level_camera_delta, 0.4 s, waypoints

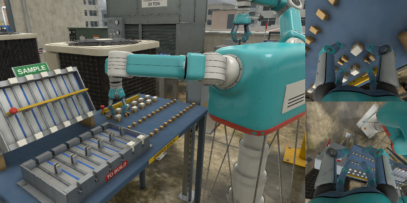R 454 92 1194, -1 100 0, -82 0 -57, 40, tips 0 -27 123, 26 0 123, 0 26 123, -26 0 123. L -186 431 1063, 0 100 1, -57 1 -82, 60, tips 0 36 123, 37 0 123, 0 -37 123, -37 0 123. Base. Camera 488, 0 34 94, 100 1 0

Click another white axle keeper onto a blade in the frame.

R500500500500500500501t500500500i500500500m500500500r500500500 L499513498500500500488t500491500i491500500m500509500r509500500 B500500500
